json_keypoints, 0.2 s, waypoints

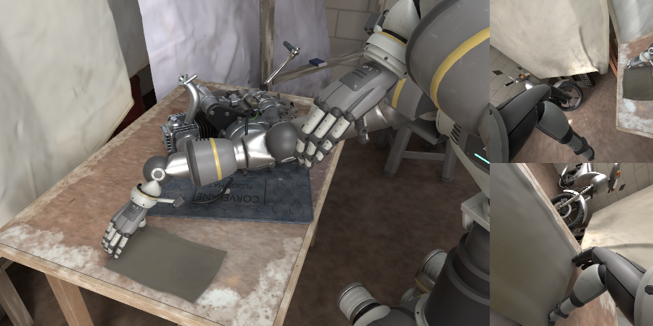R 745 -430 14, 20 -24 -95, 79 62 0, 81, tips 13 -11 103, 18 90 104, 3 90 105, -11 90 102, -24 87 86. L 469 -50 457, 0 0 -100, -100 0 0, 81, tips 13 10 103, 18 -89 104, 3 -90 105, -11 -90 102, -24 -88 86. Camera 749 296 739, -32 -74 -59, -92 40 0
{"right": {"points": [721.8, -401.1, 128.3, 706.0, -461.5, 14.1, 784.9, -399.2, 14.5], "thumb": [13.0, -10.5, 103.3], "index": [17.7, 90.0, 103.9], "middle": [2.9, 89.9, 105.3], "ring": [-10.6, 90.2, 102.0], "little": [-23.6, 87.5, 86.0]}, "left": {"points": [469.6, -50.5, 576.8, 419.2, -50.5, 456.9, 519.8, -50.4, 456.8], "thumb": [12.6, 10.4, 103.3], "index": [17.7, -89.1, 104.2], "middle": [3.3, -89.6, 105.2], "ring": [-10.5, -90.1, 102.1], "little": [-23.6, -87.9, 85.7]}}

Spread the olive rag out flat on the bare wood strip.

{"right": {"points": [729.4, -418.3, 127.9, 714.2, -478.5, 13.6, 792.4, -415.3, 14.1], "thumb": [13.0, -10.5, 103.5], "index": [17.5, 89.0, 104.4], "middle": [2.9, 90.1, 105.2], "ring": [-10.6, 89.6, 102.5], "little": [-23.1, 86.3, 86.4]}, "left": {"points": [469.7, -50.1, 576.9, 419.4, -50.1, 456.9, 520.0, -50.0, 456.9]}}
